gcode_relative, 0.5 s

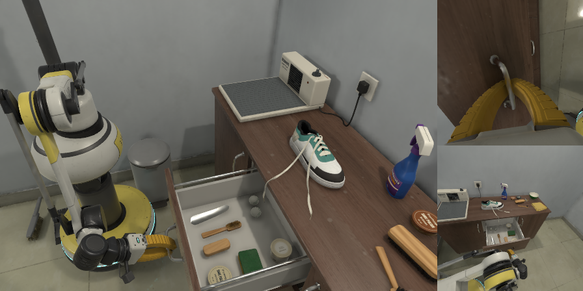R 286 -504 73, 83 14 -54, -54 0 -84, 0. Camera 268 -1033 936, 23 73 -65, 95 -30 1

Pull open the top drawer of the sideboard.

G91 G1 X-0.3 Y0.4 Z0.7 A0.0 B0.0 C0.0 S30.0
